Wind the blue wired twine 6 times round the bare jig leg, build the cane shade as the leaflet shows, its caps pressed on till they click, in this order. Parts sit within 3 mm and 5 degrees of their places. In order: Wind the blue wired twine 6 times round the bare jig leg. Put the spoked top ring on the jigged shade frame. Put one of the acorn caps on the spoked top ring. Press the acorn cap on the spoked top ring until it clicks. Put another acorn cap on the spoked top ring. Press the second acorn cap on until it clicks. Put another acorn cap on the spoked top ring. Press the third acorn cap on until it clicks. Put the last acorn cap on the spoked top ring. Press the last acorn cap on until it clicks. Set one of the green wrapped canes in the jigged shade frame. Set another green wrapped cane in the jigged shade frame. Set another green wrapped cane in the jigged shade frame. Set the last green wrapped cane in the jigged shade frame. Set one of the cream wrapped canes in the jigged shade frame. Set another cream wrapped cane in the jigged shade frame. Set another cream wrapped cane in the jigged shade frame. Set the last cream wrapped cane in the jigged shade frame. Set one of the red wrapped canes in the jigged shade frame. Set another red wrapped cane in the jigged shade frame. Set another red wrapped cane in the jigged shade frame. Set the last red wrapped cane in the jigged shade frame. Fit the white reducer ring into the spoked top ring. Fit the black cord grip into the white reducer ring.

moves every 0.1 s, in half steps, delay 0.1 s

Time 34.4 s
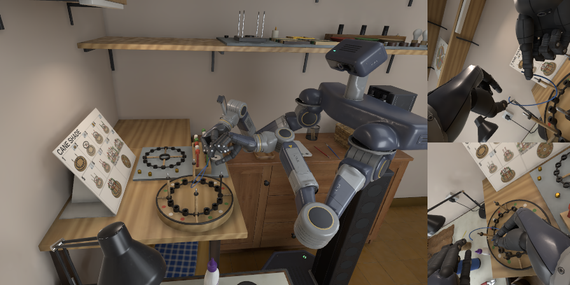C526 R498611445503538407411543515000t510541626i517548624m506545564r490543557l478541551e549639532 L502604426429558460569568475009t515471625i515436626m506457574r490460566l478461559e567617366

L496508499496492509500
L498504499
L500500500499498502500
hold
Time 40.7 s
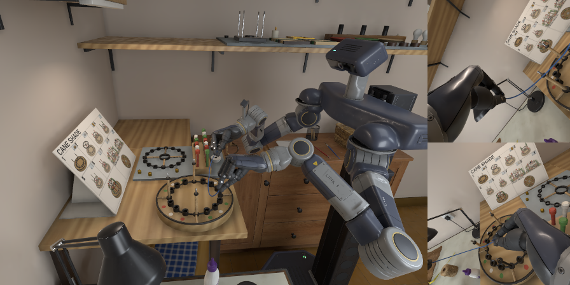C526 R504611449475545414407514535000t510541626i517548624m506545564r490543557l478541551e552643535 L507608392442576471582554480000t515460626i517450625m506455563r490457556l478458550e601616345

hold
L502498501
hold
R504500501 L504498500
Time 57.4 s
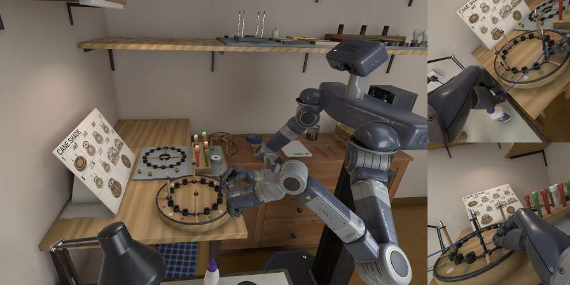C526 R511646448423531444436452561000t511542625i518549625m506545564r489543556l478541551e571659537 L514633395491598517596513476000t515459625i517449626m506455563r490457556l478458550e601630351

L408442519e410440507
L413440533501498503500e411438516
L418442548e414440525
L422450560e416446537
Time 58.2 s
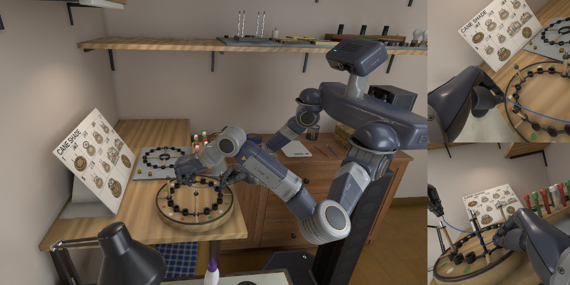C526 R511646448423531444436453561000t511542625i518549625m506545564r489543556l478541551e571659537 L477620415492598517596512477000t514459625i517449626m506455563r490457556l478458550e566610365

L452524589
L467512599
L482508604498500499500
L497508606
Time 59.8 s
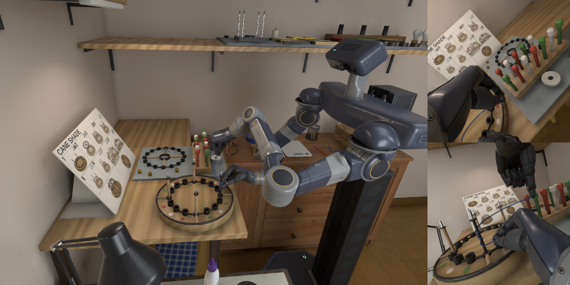C526 R511646448424531443436453560000t511542625i518549625m506545564r489543556l478541551e571659537 L512627479489599513596514477000t514459625i517449626m506455563r490457556l478458550e549607392

L600476472499502502500e508492473
L597484458499502502500e513496466
L593496445499500502500
L587502434501500503500
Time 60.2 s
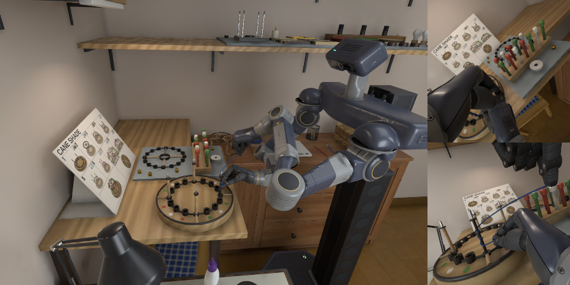C526 R511646448424531443436453560000t511542625i518549625m506545564r489543556l478541551e571659537 L533624470486598513596517476000t514459625i517449626m506455563r490457556l478458550e552606385

L570490422e537508431
L551476410502500501500e557480406
L537476401502500501500e579496393
L529486395502502501500e603536398
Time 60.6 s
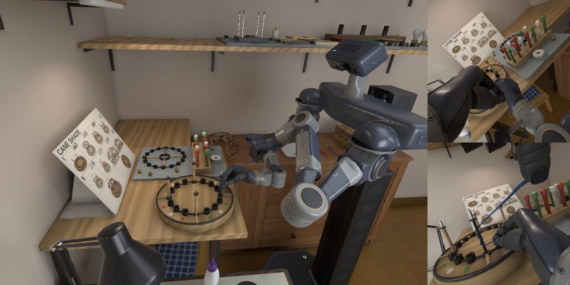C526 R511646448424531443436453560000t511542625i518549625m506545564r489543556l478541551e571659537 L544621451484597516595520477000t514459625i517449626m506455563r490457556l478458550e564607366

L518508396504502501500e631580408
L508528398504500500500e653602429
L496542402504500500500e663610463
L481548408504500500500
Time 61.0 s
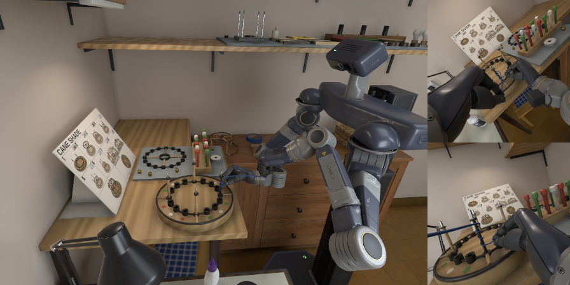C526 R511646448424531443436452560000t511542625i518549625m506545564r489543556l478541551e571659537 L546626428484597519595521477000t514459625i517449626m506455563r490457556l478458550e597627351

L462542413504500500500
L452532422503500499500
L466518453
L489506485500500500500
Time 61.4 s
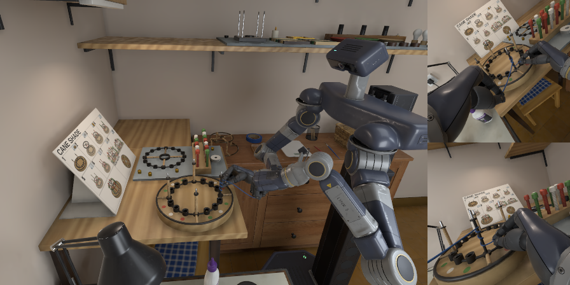C526 R511646448424531444436453560000t511542625i518549625m506545564r489543556l478541551e571659537 L537633413485596523595521478000t514459625i517449626m506455563r490457556l478458550e614640354

hold
hold
hold
hold
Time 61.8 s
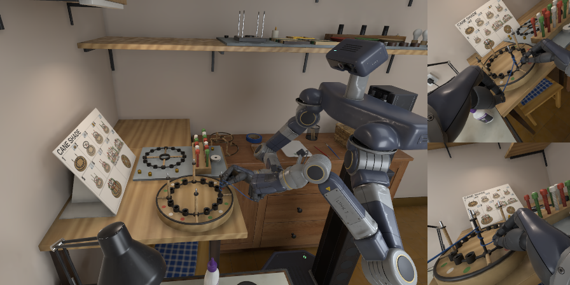C526 R511646448424531443436452561000t511542625i518549625m506545564r489543556l478541551e571659537 L537633412484596522595521478000t514459625i517449626m506455563r490457556l478458550e614640354

L501498503
hold
L503498503
hold
hold
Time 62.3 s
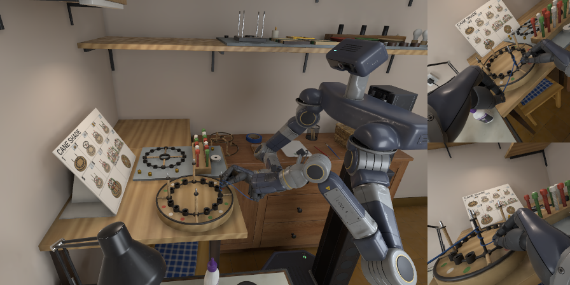C526 R511646448424531443436453561000t511542625i518549625m506545564r489543556l478541551e571659537 L537633413484596522595521478000t514459625i517449626m506455563r490457556l478458550e614640354

hold
L463500473501500498500
L423500450504500495500e472480489
L405498451504500495500e451468488
L400490464504500495500e433462492
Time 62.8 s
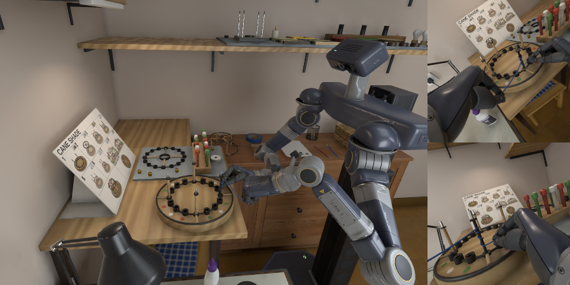C526 R511646448423531444436452561000t511542625i518549625m506545564r489543556l478541551e571659537 L526633406487596524596518478000t514459625i517449626m506455563r490457556l478458550e607636352

L399474485502500494500e417450494
L401460503502500494500e408438501
L408452523500500496500e404434511
L414450540498500495500e404432522
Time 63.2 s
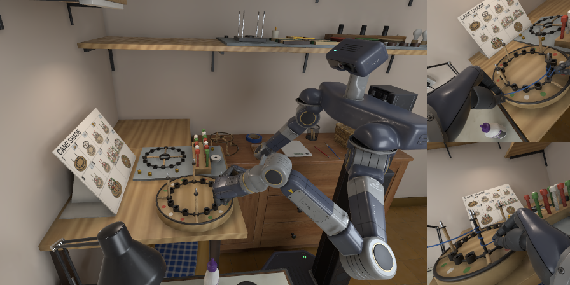C526 R511646448423531444436453561000t511542625i518549625m506545564r489543556l478541551e571659537 L504628404492596526596514478000t514459625i517449626m506455563r490457556l478458550e588623353

L417458556498498493500
L421474567497498492500
L428500573494500493500
L434524578493500495500
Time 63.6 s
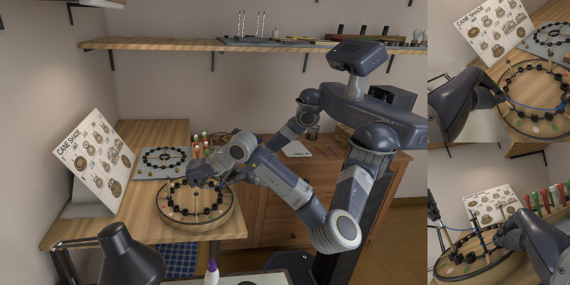C526 R511646448423531444436453561000t511542625i518549625m506545564r489543556l478541551e571659537 L486621416499597524597507477000t514459625i517449626m506455563r490457556l478458550e568611363

L447538583493500497500e443484560
L462540588492500499500
L483520596489500500500
L502496601489500500500
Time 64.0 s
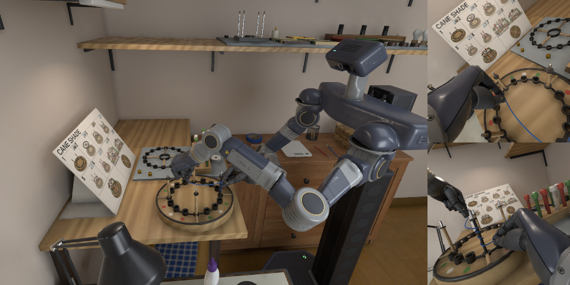C526 R511646448423531444436453561000t511542625i518549625m506545564r489543556l478541551e571659537 L476629434502598518597502477000t514459625i517449626m506455563r490457556l478458550e557608376

L523472598489500502500e468466550
L541460590490500505500e476462540
L556466583490500505500e484470532
L568486581489502507500e487482529
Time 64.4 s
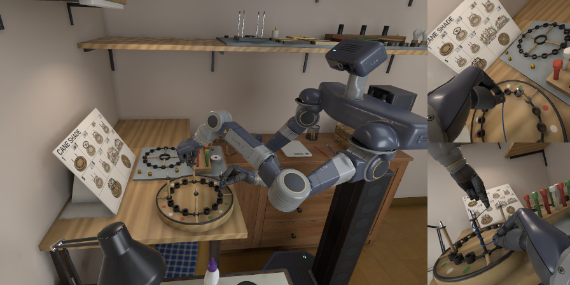C526 R511646448424531443436453561000t511542625i518549625m506545564r489543556l478541551e571658537 L482623455500599510597502476000t514459625i517449626m506455563r490457556l478458550e551601386

L575510573491502507500e492498522
Re496502500 L581532563495500509500e494510515
L589540546496500511500e499516502
L596534530496502511500
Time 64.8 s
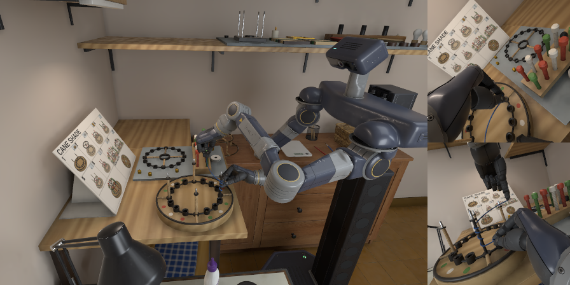C526 R511647448424531443436453560000t511542625i518549625m506545564r489543556l478541551e570659537 L498627470494600504597507476000t514459625i517449626m506455563r490457556l478458550e550602389

L600508508498502510500
L605486488502500511500
L604480467504500512500e517500460
L596486449505502510500e527502444
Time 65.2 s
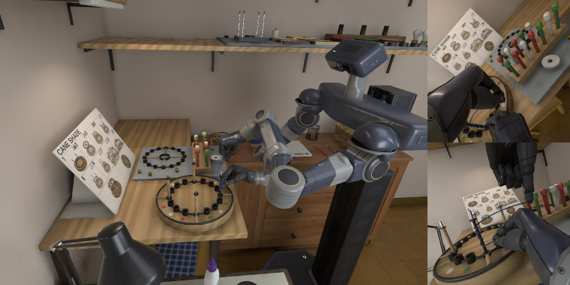C526 R511646448424531443436453561000t511542625i518549625m506545564r489543556l478541551e570659537 L520628470484599504595517475000t514459625i517449626m506455563r490457556l478458550e552603384

L586492432507502509500e542516428
L574498417510500508500e562530408
L556500403511500506500e594546392
L537504396511502504500e634564384
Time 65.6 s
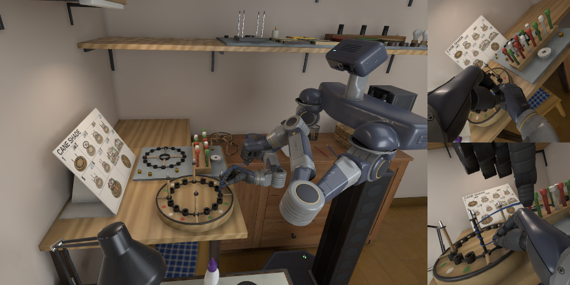C526 R511646448424531443436453560000t511542625i518549625m506545564r489543556l478541551e571659537 L537626454476596511593526476000t514459625i517449626m506455563r490457556l478458550e566609365

L518518396513502500500e670588400
L504528399513502499500e688622445
L481524403514502497500e669608482
L459516405514500497500e628564501
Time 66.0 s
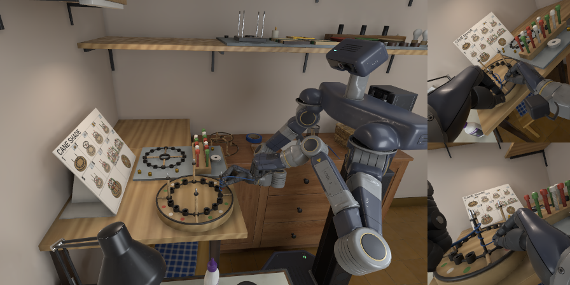C526 R511646448424531443436452560000t511542625i518549625m506545564r489543556l478541551e571659537 L540631432476595522593529477000t514459625i517449626m506455563r490457556l478458550e604632351

L437506412514500492500e562522500
L422500424512502490500e504494495
L408498444511502487500e458476493
L398496464508500484500e427462494
